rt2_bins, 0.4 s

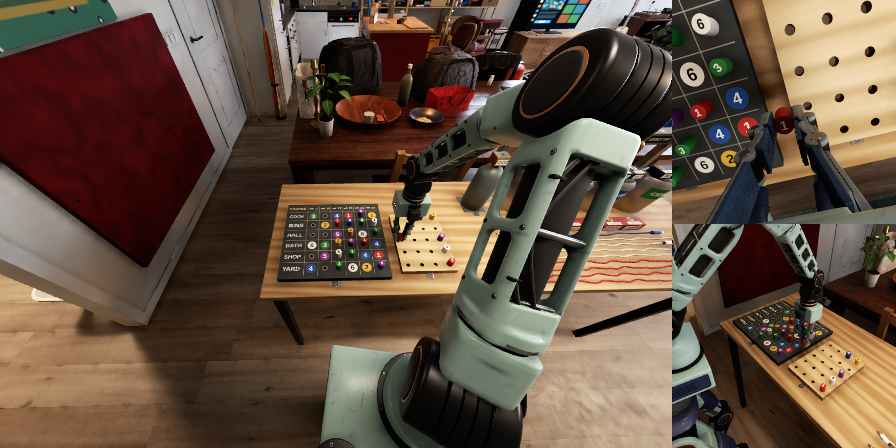R 497 -21 910, 0 -1 -100, 15 -99 1, 21. Base. Camera -4 144 1535, 64 8 -77, 12 -99 0

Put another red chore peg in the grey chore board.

0 97 197 128 128 128 128 233 128 128 128
